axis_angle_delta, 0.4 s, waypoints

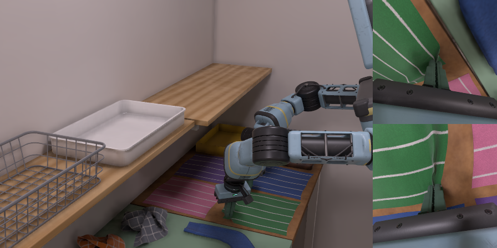R 530 -77 15, 1 18 -98, 100 -3 0, 2. L 546 113 16, 16 -19 -97, 78 62 1, 2. Base. Camera 142 1499 842, 36 -88 -33, -93 -38 0

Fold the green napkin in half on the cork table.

right position: -1.9 0.0 2.9; rotation: 0.05 -1.00 0.00 3.5; gripper: 0.3
left position: -2.1 0.0 2.9; rotation: 0.22 -0.34 -0.91 9.1; gripper: 0.3
base: 0.0 0.0 0.0
